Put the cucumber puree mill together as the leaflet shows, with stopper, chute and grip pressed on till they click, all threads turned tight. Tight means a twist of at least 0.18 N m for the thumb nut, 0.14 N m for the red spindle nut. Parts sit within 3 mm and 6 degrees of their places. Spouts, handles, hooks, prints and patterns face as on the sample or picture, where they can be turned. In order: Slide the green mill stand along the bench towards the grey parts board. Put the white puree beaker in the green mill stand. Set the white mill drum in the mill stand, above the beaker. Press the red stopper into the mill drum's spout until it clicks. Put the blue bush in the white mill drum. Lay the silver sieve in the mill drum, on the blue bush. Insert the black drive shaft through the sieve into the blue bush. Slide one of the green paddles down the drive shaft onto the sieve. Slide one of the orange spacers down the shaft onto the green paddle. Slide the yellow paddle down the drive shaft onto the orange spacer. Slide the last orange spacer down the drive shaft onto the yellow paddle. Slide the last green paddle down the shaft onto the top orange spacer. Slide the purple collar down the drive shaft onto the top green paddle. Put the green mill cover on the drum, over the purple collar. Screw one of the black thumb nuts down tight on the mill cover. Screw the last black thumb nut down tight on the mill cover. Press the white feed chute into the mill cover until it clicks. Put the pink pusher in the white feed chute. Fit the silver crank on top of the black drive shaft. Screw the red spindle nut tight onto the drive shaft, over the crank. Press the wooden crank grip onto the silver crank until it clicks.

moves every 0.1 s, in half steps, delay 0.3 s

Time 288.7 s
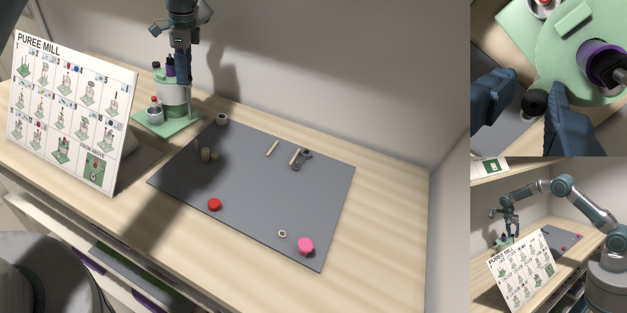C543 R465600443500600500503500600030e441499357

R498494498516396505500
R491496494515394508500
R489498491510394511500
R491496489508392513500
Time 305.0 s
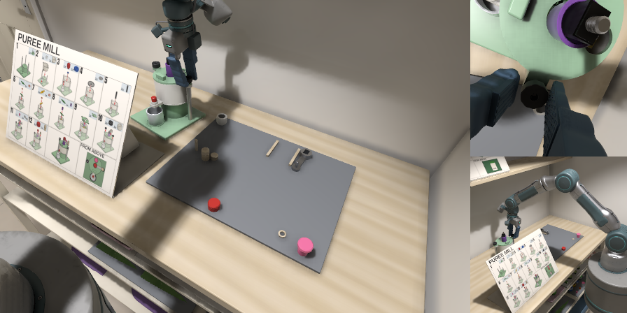C543 R469600443507599515541483590031e440492351

R495498498500448500500
R490498497500420500500
R486496495500394500500
R485496493500382502500
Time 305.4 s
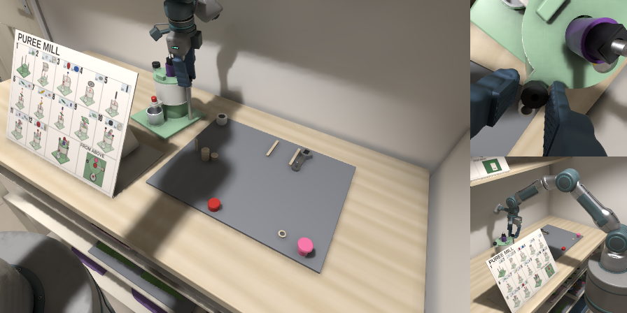C543 R468600444503599517510483598031e441492351

R485498488500380502500
R488498485500380500500
R490498482500378500500
R493498482499378501500
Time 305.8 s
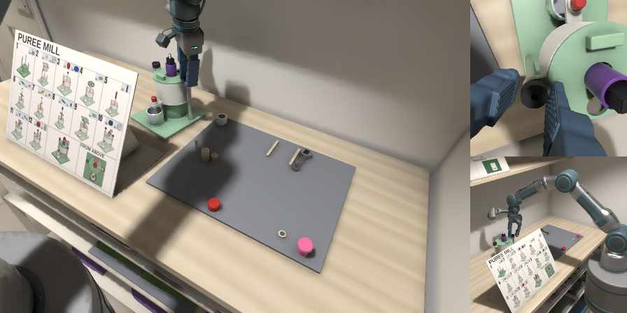C543 R465600443489599513435483574031e444494352

R498496482498380501500
R502498480498380501500
R506498479500380500500
R508498481500380500500
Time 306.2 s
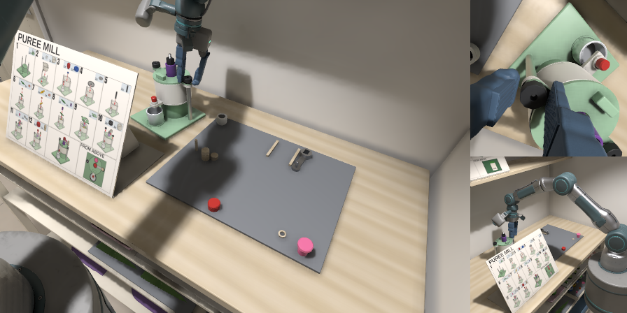C543 R463600439483599500402483496031e445499356

R512496485498378499500
R513498487498378499500
R514498492499380499500
R517496494499380498500
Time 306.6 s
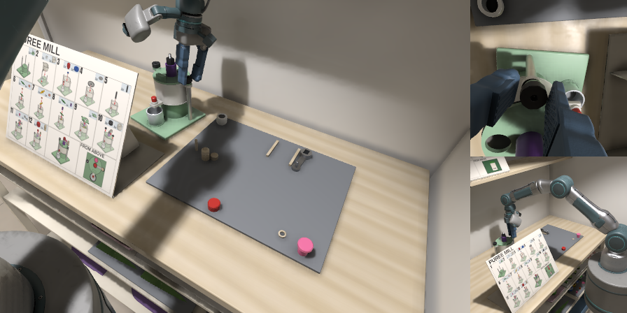C543 R465599436489599487442483420031e444503359

R516496499499380498500
R516496502500380498500
R514498504500380498500
R510500508501380498500
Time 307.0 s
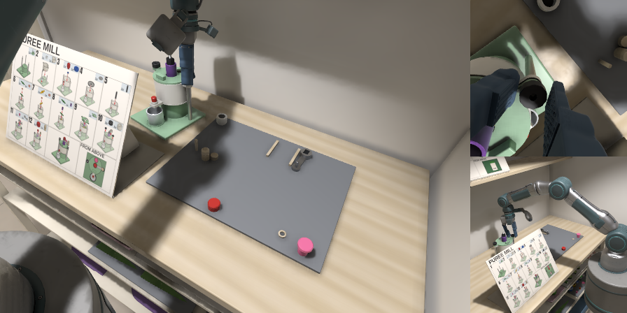C543 R468600436504599483526483405031e441503360

R505500510501398498500
R501500504501444499500
R499500498500482500483
hold
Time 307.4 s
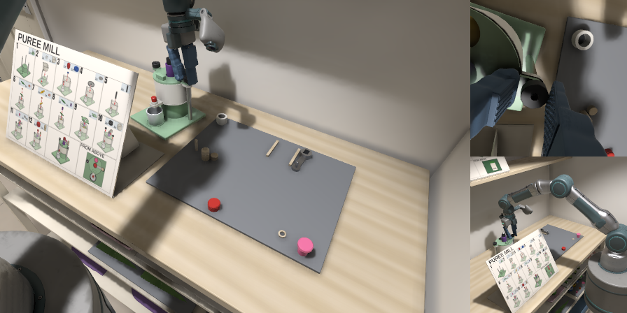C543 R471600438515599492588483456031e439499357

hold
hold
hold
hold
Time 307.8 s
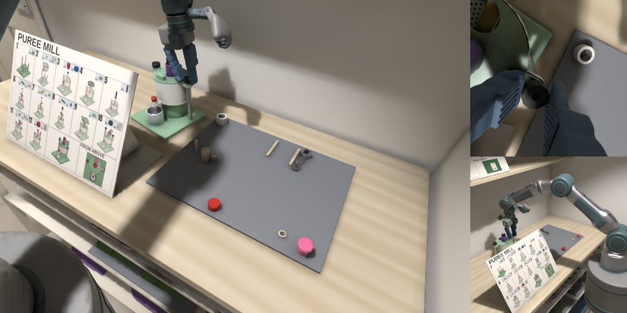C543 R471600438516599493591483463025e439498357

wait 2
R496498493500550500500
R493498488500600500500
R489500489501622502500
R488500490502624501500
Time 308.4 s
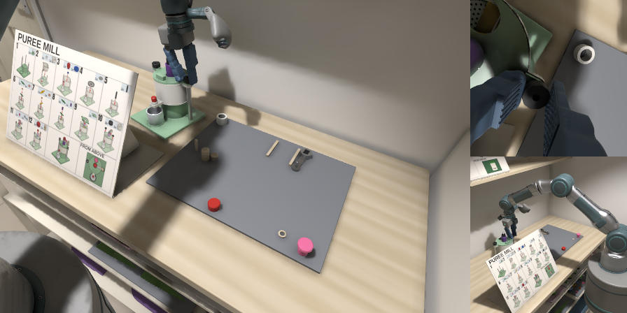C543 R470600438515598491586483452025e439499358

R486500493500624500500
R486500497500622500500
R486500500500622502500
R486500503500624502500
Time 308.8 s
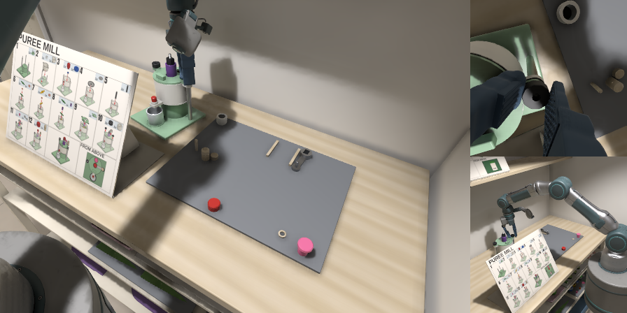C543 R468600436503598483516483403024e441504360

R490500507501624502500
R492500509501622502500
R494500511502622501500
R496500512502622501500
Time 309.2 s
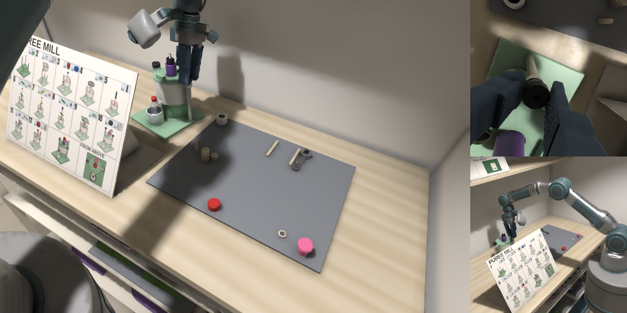C543 R465600437489598487434483427024e445504360

R501500511502624500500
R504500510502622502500
R508500509502622502500
R510500508501622502500
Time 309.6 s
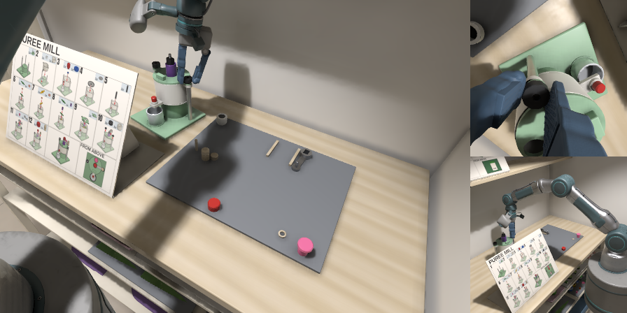C543 R464600440483599501402483506024e445499356

R512500506501622502500
R513500503502618501500
R512500499502590501500
R507500498502558501500
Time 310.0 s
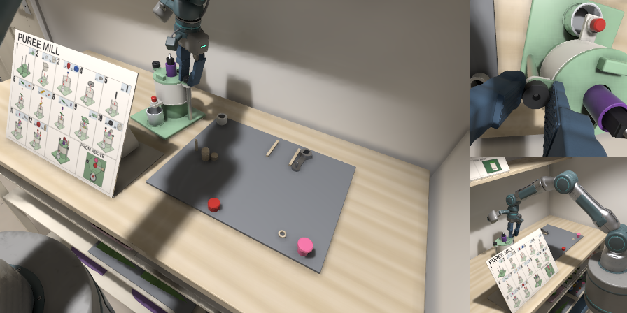C543 R465600443490599513443484580024e444494352

R506500497502542500500
R506500496502538500500
R506500496502538500500
R506500495502540500500
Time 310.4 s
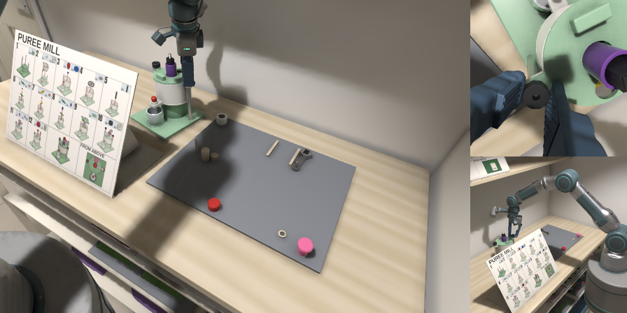C543 R467600443498599516489484598024e442493351

R507500495502562500500
R510500491502592500500
R511500489502610499500
R510500486502616499500
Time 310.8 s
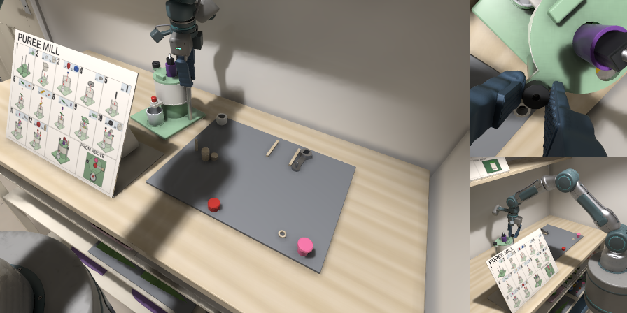C543 R468600443504599516523484596024e441492351

R507500487501600499500
R505500489503570499500
R502500490503550499500
R501500492501544498500
